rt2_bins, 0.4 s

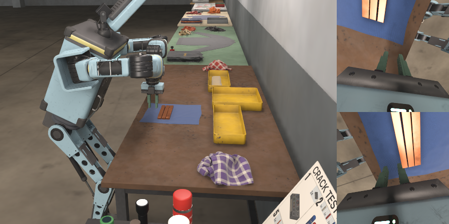R 361 -68 64, -1 1 -100, 100 -2 -1, 26. L 337 148 96, 1 0 -100, -100 -2 -1, 27. Base. Camera 661 -1750 701, -12 92 -37, 99 12 -1

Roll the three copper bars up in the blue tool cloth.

0 103 105 111 129 127 126 195 123 90 91 128 128 128 193 128 128 128
